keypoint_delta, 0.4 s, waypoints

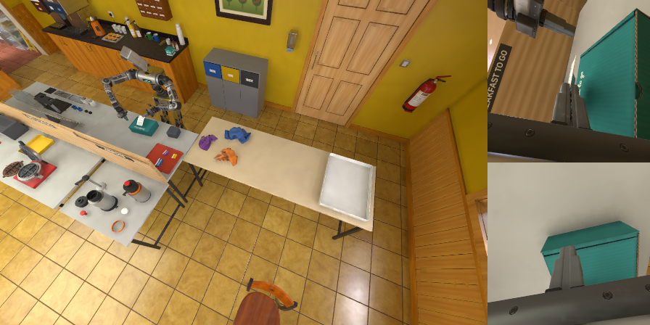R -1390 1582 1534, 0 100 0, 30 0 96, 0. L -1202 1574 1569, -83 19 -52, 7 97 23, 0. Base. Camera 1733, -1 86 51, 100 1 0

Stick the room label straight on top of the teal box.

R519502494499500496502500504 L502509501499495498499504500 B500500500
